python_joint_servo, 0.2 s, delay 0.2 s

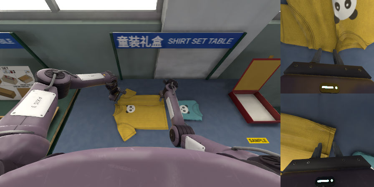R joints 25 -7 4 62 27 -88 -44, 568 -199 28, -1 12 -99, 29 -95 -12, 36. L joints 80 21 -124 59 -53 10 26, 560 202 30, 0 0 -100, -95 31 0, 38. Torso joints 860. Base. Head 0 54. Camera 130 1 740, 58 0 -82, 0 -100 0
right.servo_j([0.442, -0.120, 0.073, 1.084, 0.466, -1.528, -0.771])
right.gripper.move(0.036)
left.servo_j([1.401, 0.370, -2.156, 1.037, -0.922, 0.169, 0.459])
left.gripper.move(0.038)
torso.move(0.860)
base.move(0.000, 0.000, 0.000)
head.move(0.002, 0.949)

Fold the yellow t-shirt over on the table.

right.servo_j([0.451, -0.142, 0.106, 1.071, 0.559, -1.505, -0.652])
left.servo_j([1.406, 0.377, -2.174, 1.052, -0.907, 0.164, 0.408])
